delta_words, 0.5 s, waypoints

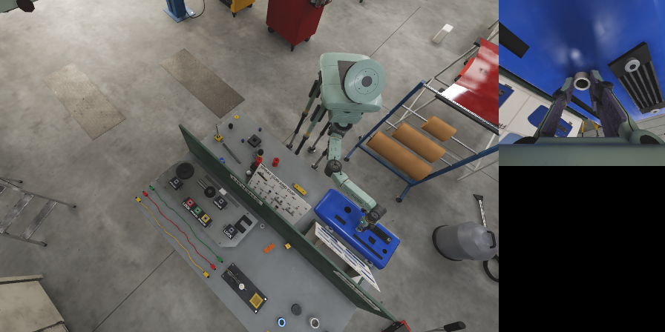R 811 1480 192, 3 97 -26, 99 0 12, 27. Base. Camera 1581, 4 92 39, 100 -5 0

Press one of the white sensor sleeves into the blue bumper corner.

R down 3 close 8 B500500500
